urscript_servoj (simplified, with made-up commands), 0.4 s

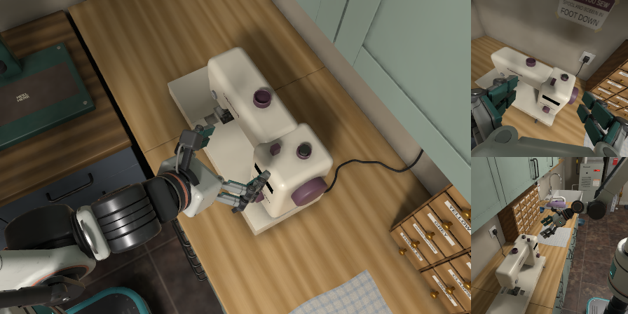R joints 2 12 152 27 38 147, 606 48 363, 80 25 -55, 30 -95 0, 120. Torso joints 325. Camera 444 -221 1016, 22 37 -90, 87 -49 1
servoj([0.0413, 0.2174, 2.6454, 0.4778, 0.6629, 2.5625])
rq_move(0)
set_torso([0.325])

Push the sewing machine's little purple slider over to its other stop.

halt
